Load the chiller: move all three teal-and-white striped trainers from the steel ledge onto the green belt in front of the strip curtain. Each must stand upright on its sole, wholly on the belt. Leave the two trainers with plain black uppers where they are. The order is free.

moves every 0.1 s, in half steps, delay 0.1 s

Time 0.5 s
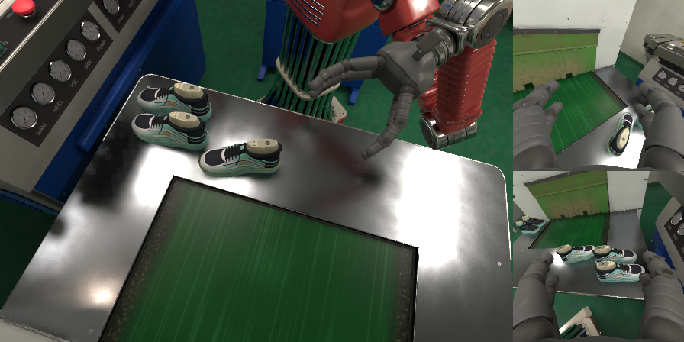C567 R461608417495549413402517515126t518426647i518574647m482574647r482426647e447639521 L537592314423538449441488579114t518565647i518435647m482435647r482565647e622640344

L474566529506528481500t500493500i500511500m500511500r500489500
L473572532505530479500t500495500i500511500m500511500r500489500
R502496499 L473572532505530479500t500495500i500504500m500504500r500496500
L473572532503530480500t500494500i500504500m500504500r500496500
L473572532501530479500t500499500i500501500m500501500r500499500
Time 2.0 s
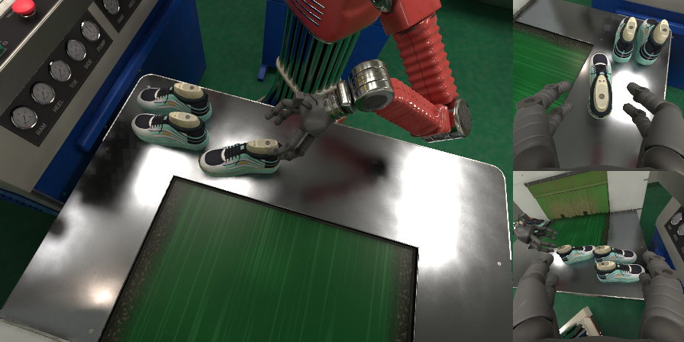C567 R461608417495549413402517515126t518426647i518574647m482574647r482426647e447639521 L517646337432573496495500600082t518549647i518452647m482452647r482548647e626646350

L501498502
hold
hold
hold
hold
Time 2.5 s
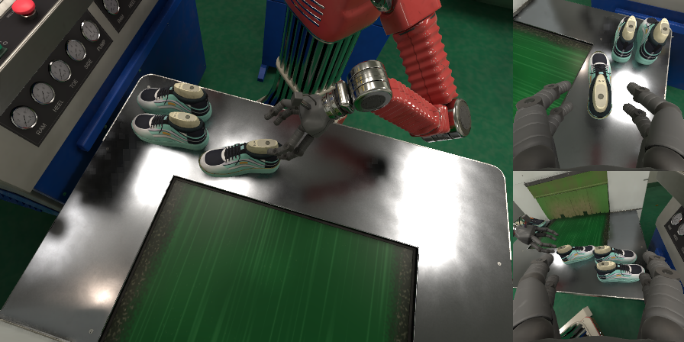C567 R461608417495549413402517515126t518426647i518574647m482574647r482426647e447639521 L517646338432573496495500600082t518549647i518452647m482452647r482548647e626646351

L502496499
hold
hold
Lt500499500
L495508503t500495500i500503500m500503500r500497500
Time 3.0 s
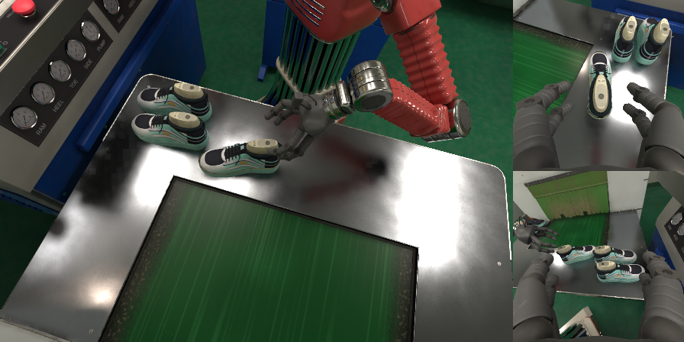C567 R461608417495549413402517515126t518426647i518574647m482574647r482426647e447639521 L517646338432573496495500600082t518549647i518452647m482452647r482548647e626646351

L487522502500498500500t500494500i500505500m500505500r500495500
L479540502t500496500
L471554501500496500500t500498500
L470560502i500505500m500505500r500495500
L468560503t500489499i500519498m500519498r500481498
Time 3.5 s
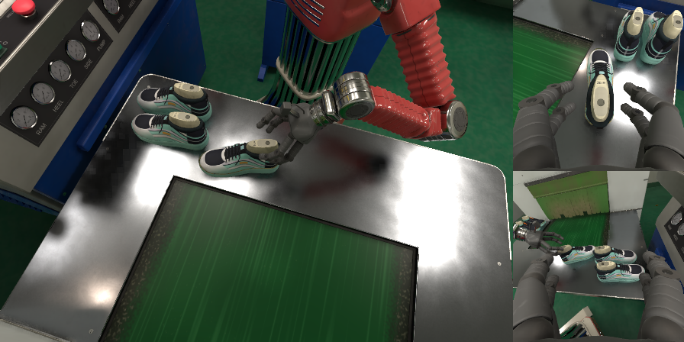C567 R461608417495549413402517515126t518426647i518574647m482574647r482426647e447639521 L511656338432573495493500600072t518544647i518456647m482456647r482544647e625648352

L471552501t500498500i500502500m500502500r500498500
L479540502t500497500i500501500m500501500r500499500
L485528501t500499500
L491516500
L496508500
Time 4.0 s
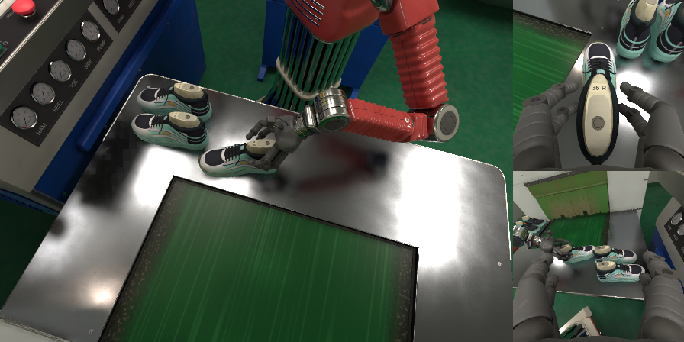C567 R461608417495549413402517515126t518426647i518574647m482574647r482426647e447639521 L505668338432573495493500600060t518539647i518463647m482463647r482538647e622652353

L500502500r500499500
Lm500501500r500498500
Lt500498500i500502500m500501500r500499500
Lt500495500i500505500m500501500r500499500
Lt500492500i500509500m500500501r500500501
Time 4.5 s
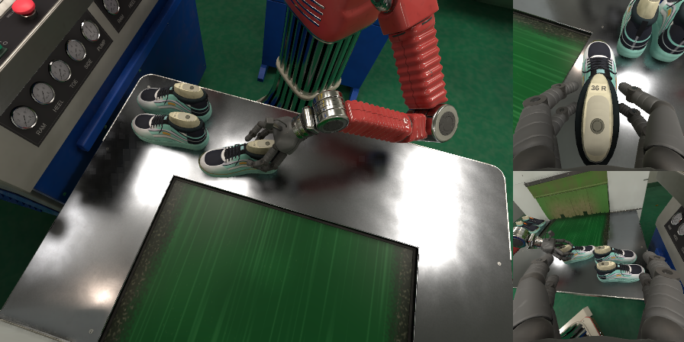C567 R461608417495549413402517515126t518426647i518574647m482574647r482426647e447639521 L505669338432573495493500600057t518536647i518463647m482462647r482538647e622652353

Lt500490500i500511500m500500501r500500501
Lt500489500i500512500m500501500r500499500
Lt500498499i500504499m500506499r500494499
Lt500487495i500519493m500526494r500475494
Lt500474488i500535482m500543484r500459485
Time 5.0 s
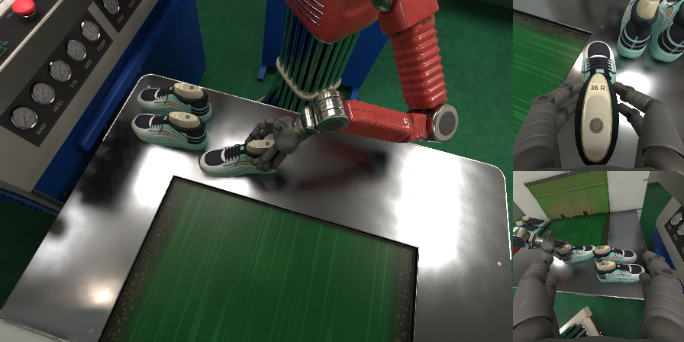C567 R461608417495549413402517515126t518426647i518574647m482574647r482426647e447639521 L505669338432573495493500600038t518527647i518474647m482463647r482537647e622652353

L501496502t500469485i500542477m500549478r500452479
L501486502i500540478m500547479
L503472501t500472487i500538479m500545480r500456481
L502454499t500474488m500542481
L501446502i500535481m500539483r500461483
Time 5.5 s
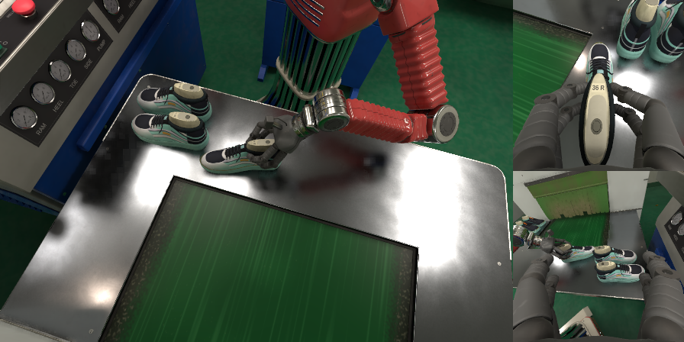C567 R461608417495549413402517515126t518426647i518574647m482574647r482426647e447639521 L505666338432573495493500600024t519521644i518481644m482472645r482528645e621651352

L501448502
L503458501
L503476501
hold
R501498502
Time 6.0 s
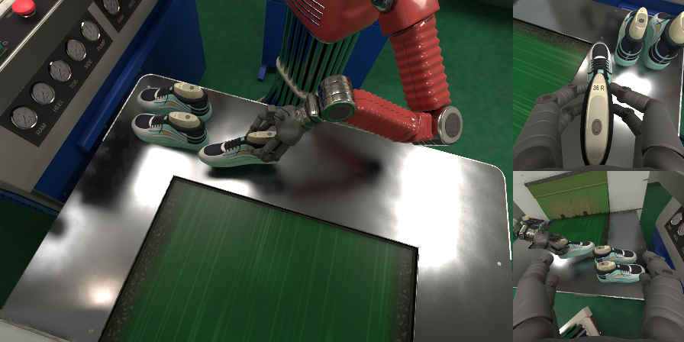C567 R461608417495549413402517515126t518426647i518574647m482574647r482426647e447639521 L505658338432573495493500600022t519520644i518482644m482473645r482527645e620647348

hold
L504492500
L508488489
L515484477
L525478456
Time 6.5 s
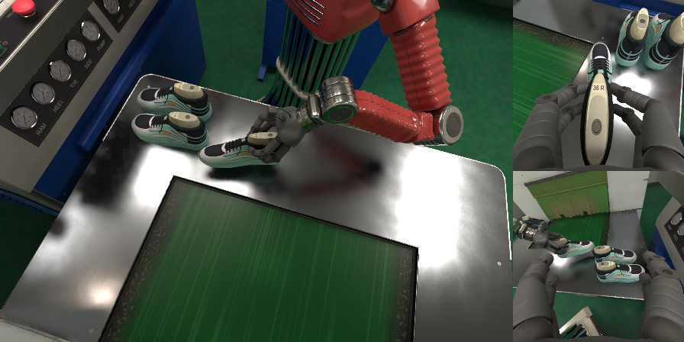C567 R461608417495549413402517515126t518426647i518574647m482574647r482426647e447639521 L506657336432573495493500600022t519520644i518482644m482473645r482527645e620647348

L535472442501496502500e515496508
L543470426501490502500e513500509
L549470416499482503500
L550474414498478501500
L550478409498472501500
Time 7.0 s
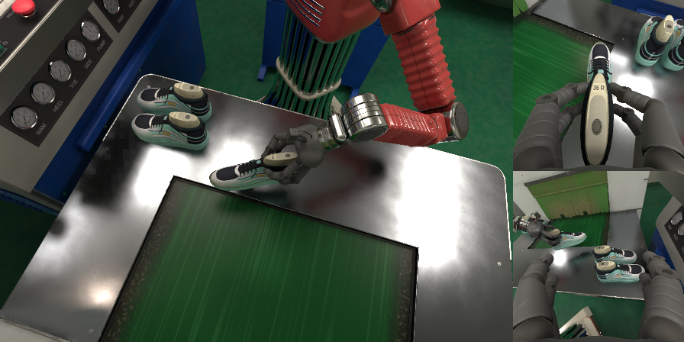C567 R461608417495549413402517515126t518426647i518574647m482574647r482426647e447639521 L516651317432573489484500599022t519520644i518482644m482473645r482527645e624646349

L549486412500472500500
L550490409500470500500
L552492408498472501500
L551494411498472501500
L551494411498472501500
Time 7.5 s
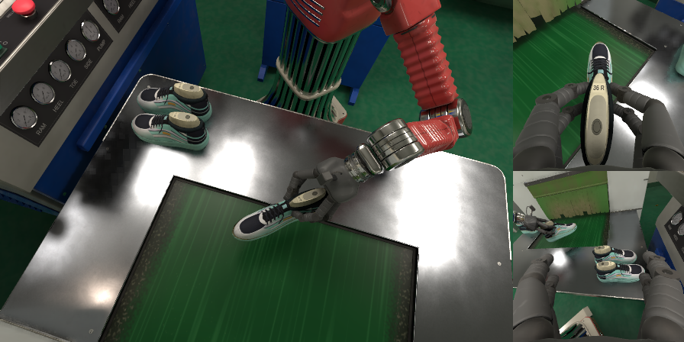C567 R461608417495549413402517515126t518426647i518574647m482574647r482426647e447639521 L528650295437573474462499592022t519520644i518482644m482473645r482527645e626644350

L549496412498472501500
L550500409498470501500e492496493
L548508413498472501500e489498492
L547518416498476501500e491498491
L542526425498482501500e492498493
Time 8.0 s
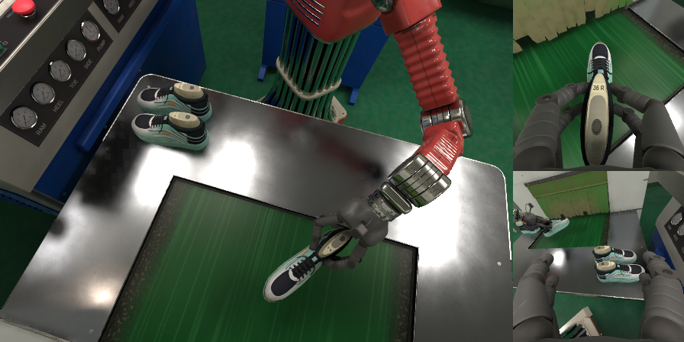C567 R461608417495549413402517515126t518426647i518574647m482574647r482426647e447639521 L542652267447573457437499578022t519520644i518482644m482473645r482527645e625643348

L536534439498490501500
L529540451498494501500
L519548470
L510544484
L504538495
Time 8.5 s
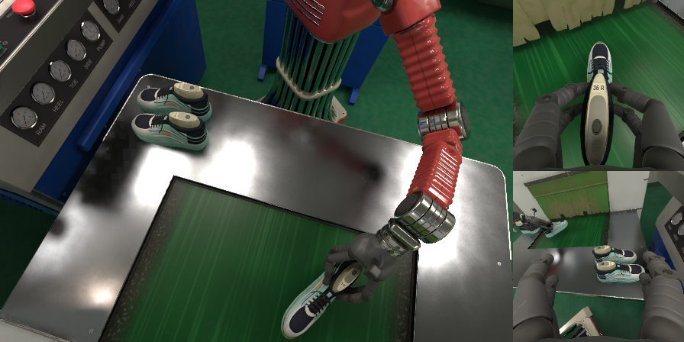C567 R461608417495549413402517515126t518426647i518574647m482574647r482426647e448639521 L550663254450573454432499573022t519520644i518482644m482473645r482527645e623643347

L504530500
L501522502
L501516502t500482492i500526487m500529489r500471489
L501504502t500494498i500509497m500510498r500490498
Lt500501500i500500501m500500501r500500501
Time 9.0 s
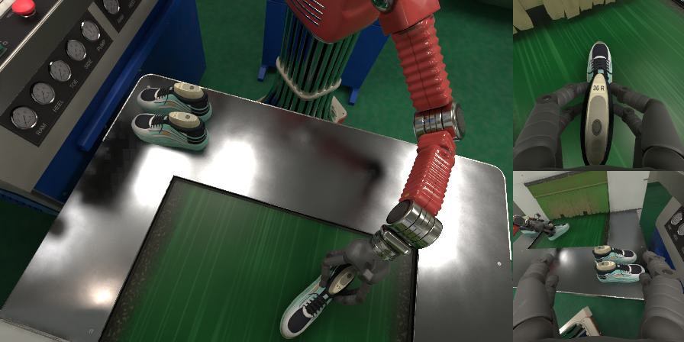C567 R461608417495549413402517515126t518426647i518574647m482574647r482426647e448639521 L550673253450573453432500573023t519520644i518482644m482473645r482527645e623646348

Li500499500m500499500r500501500
hold
Lt500499499i500500499m500500499r500499499
Lt500502499i500499499m500499499r500500499
Lt500508501i500491500m500495500r500505500
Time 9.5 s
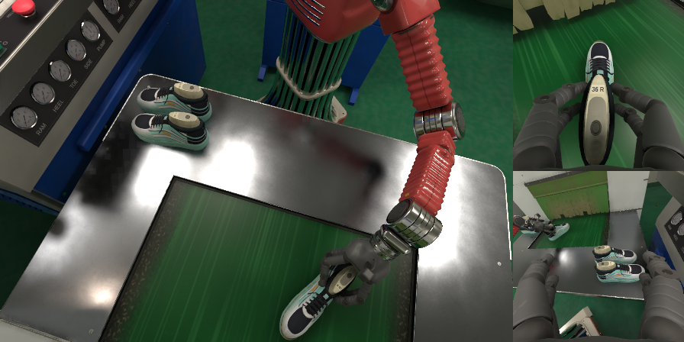C567 R461608417495549413402517515126t518426647i518574647m482574647r482426647e448639521 L550673253450573453432500573029t519523644i518479645m482469646r482531646e623646349

Lt500513502i500485501m500492501r500508501
Lt500510502i500485501m500492501r500509501
Li500492501m500496501r500504501
Li500498501m500500501r500499500
Lm500503500r500497500
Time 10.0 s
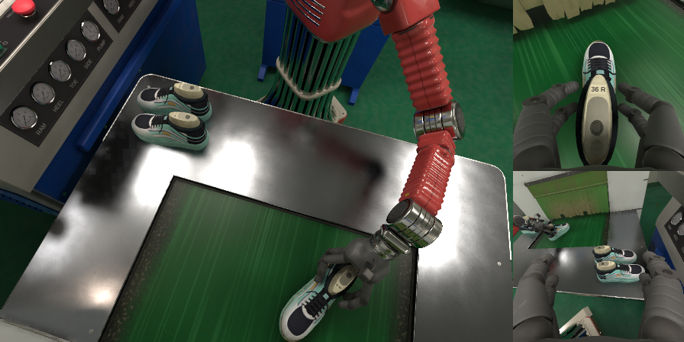C567 R461608417495549413402517515126t518426647i518574647m482574647r482426647e448639521 L550673253450573453432500573056t519535646i518464646m482461646r482540646e623646349

Lr500497500
Lr500498500
hold
Lm500502500r500498500
L501496502t500503500i500498500m500499500r500500501
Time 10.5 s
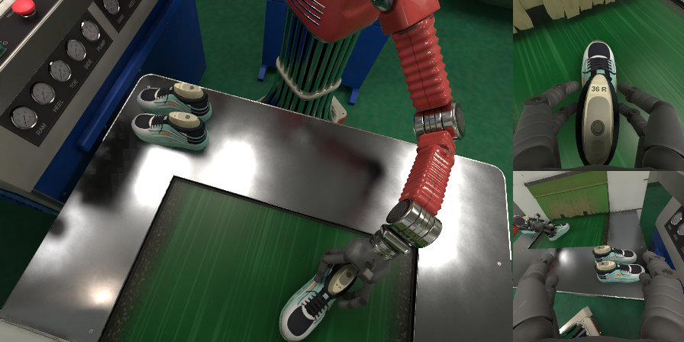C567 R461608417495549413402517515126t518426647i518574647m482574647r482426647e448639521 L550673253450573453432500573056t519535646i518464647m482463647r482538646e623646349

L504482503t500506500i500494500m500496500r500504500
L508464507t500507501i500493500m500494500r500506500e504496500
L514442513499500498500e510490497
L514426520m500497500r500503500e514484497
L507412530m500499500r500501500e515480495
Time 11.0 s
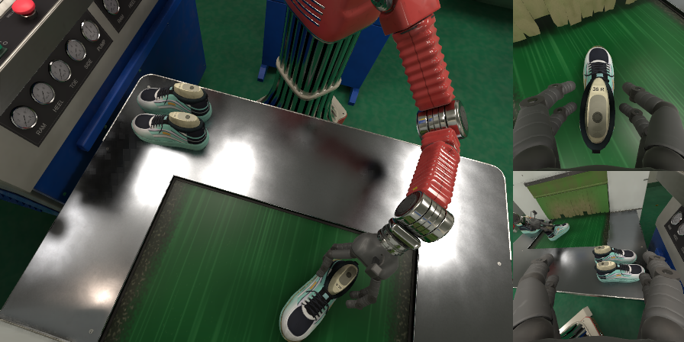C567 R461608417495549413402517515126t518426647i518574647m482574647r482426647e447639521 L552664255450573453432500573069t519543647i518458647m482457647r482543647e624645349

L493410544e513482495
L469430563500506500500e508492498
L448458574501510502500
L434478578501516502500
L428486579500522500500
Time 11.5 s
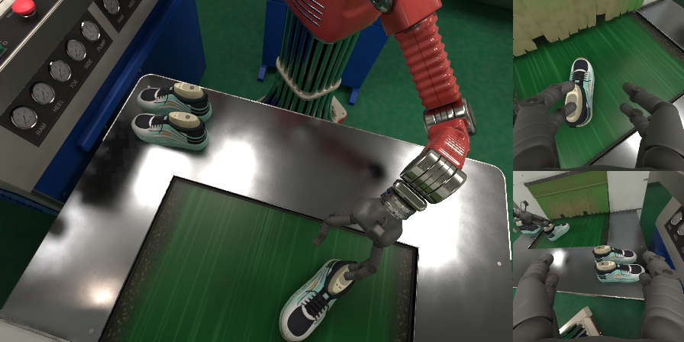C567 R461608417495549413402517515126t518426647i518574647m482574647r482426647e447639521 L545647270447573455435500576070t519543647i518457647m482457647r482543647e627642348

L427490578499526503500
L427490578499528503500
L428490579499528503500
L426488580499530503500e482496487
L428492579501530502500
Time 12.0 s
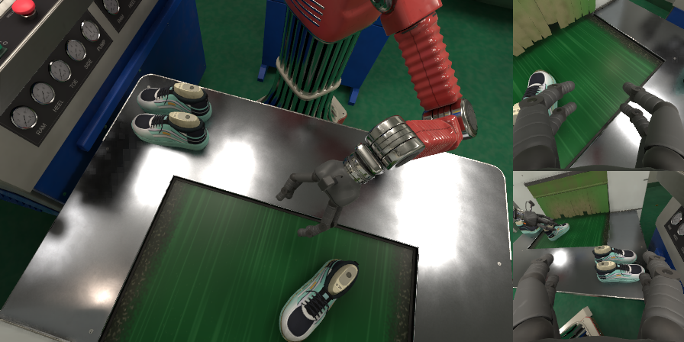C567 R461608417495549413402517515126t518426647i518574647m482574647r482426647e447639521 L525645292438572468455501589070t519543647i518457647m482457647r482543647e625641346

L428492579501530502500
L428496579499528503500
L428498579500528504500
L429502577502528504500
L427504578501528502500e460488474
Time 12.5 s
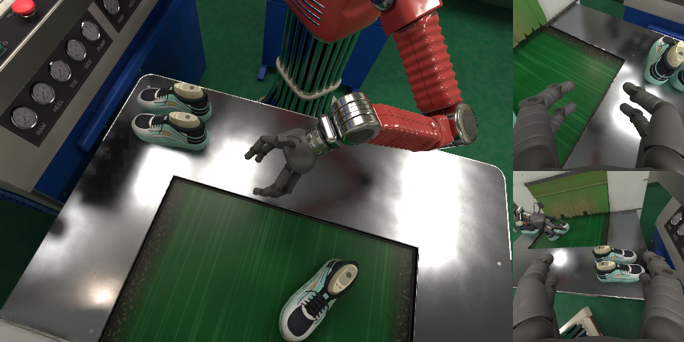C567 R461608417495549413402517515126t518426647i518574647m482574647r482426647e447639521 L505645313430570486480500598070t519543647i518457647m482457647r482543647e619637340

L426506578499530503500
L427506578500530504500
L427506578502528504500
L426506578502526504500e419536494
L426504578501522502500e411544503
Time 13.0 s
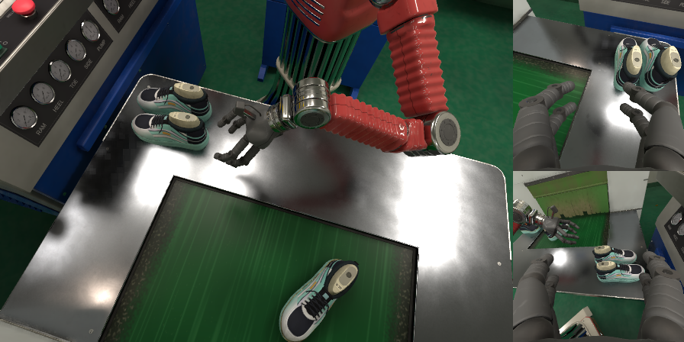C567 R461608417495549413402516515126t518426647i518574647m482574647r482426647e448639521 L485647335428569505506500600070t519543647i518457647m482457647r482543647e605636334

L429506577501518502500
L440504567499512503500
L449504558
L463500541501502502500
L476498528
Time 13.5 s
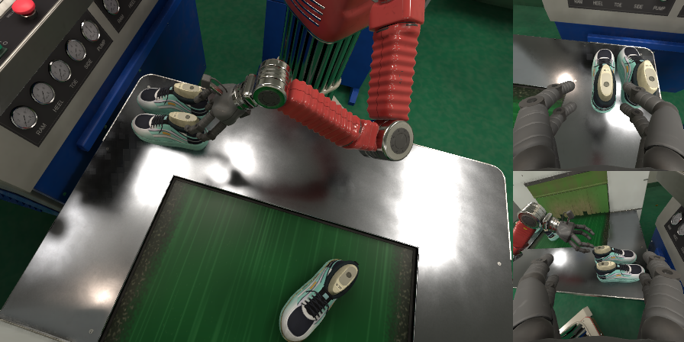C567 R461608417495549413402517515126t518426647i518574647m482574647r482426647e447639521 L468649353428569513518500598070t519543647i518457647m482457647r482543647e584645336

L489498514
hold
L501498502
hold
L501498502
L495506503
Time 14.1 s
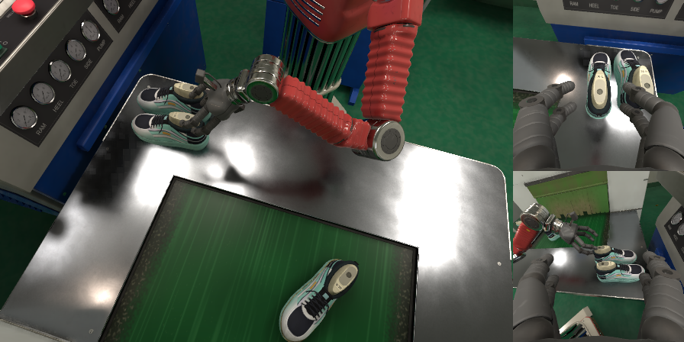C567 R461608417495549413402517515126t518426647i518574647m482574647r482426647e447639521 L465649356428568513518500598070t519543647i518457647m482457647r482543647e580647337

L486518503
L474536506500502500500
L465548511
L461552511
L461552511t500499500i500502500m500502500r500498500e473530527
